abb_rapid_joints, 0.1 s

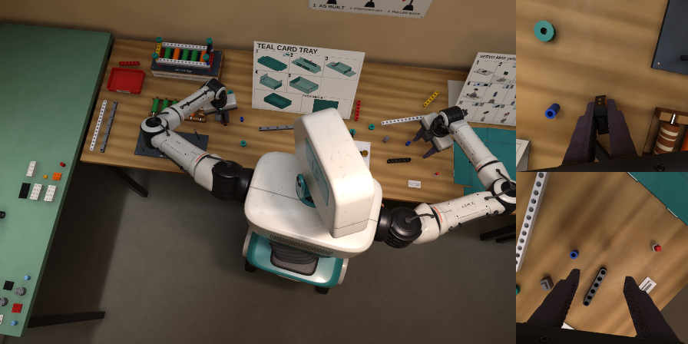R joints 81 60 -97 93 -96 75 -95, 469 -360 119, 0 0 -100, -78 -62 0, 64. L joints 52 68 -78 91 75 -67 51, 416 428 30, 0 0 -100, -46 89 0, 15. Torso joints 385. Base. Camera -209 29 1524, 28 12 -95, 28 -96 -4
T_ROB_R: MoveAbsJ [80.6,60.5,-97.5,92.7,-95.7,74.8,-95.2], vmax, fine, tool0;
T_ROB_R: g_MoveTo 63.7;
T_ROB_L: MoveAbsJ [52.2,68.3,-78.2,90.7,75.5,-66.8,51.4], vmax, fine, tool0;
T_ROB_L: g_MoveTo 14.7;
Set_torso [384.9];
Set_base [0.0,0.0,0.0];

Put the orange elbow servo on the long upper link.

T_ROB_L: MoveAbsJ [53.4,69.6,-77.3,92.7,76.0,-68.8,51.2], vmax, fine, tool0;
T_ROB_L: g_MoveTo 6.7;
Set_base [-0.1,0.0,0.0];
